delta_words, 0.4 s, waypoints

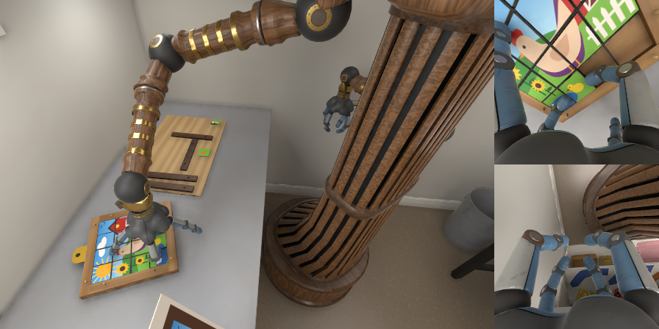R 477 762 1076, 0 100 0, -83 0 -55, 50, tips 0 -35 178, 35 0 179, 0 35 179, -35 0 179. L -283 760 399, -1 100 0, -29 0 96, 45, tips 0 34 164, 137 0 165, 0 -30 163, -137 0 165. Base. Camera 785, 1 70 71, 100 -2 0

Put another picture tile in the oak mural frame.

R right 0 close 1t500500500i500500500m500500500r500500500 L up 7 away 1 tipaway 0 open 7t500503503i499500501m500495500r500500500 B500500500
